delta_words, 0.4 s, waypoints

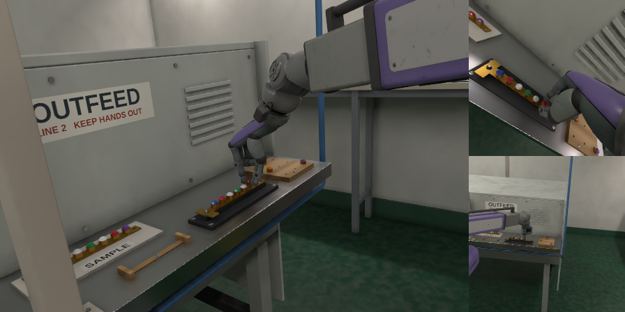R 10 252 699, 4 100 -3, -78 5 62, 0, tips 15 38 122, 15 65 123, 6 35 83, -8 31 75, -18 32 68. Base. Camera 294, -3 28 96, 100 9 0

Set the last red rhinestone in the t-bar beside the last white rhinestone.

R down 3 open 1t501503499i500498500m500500500r500500499l500500501 B500500500
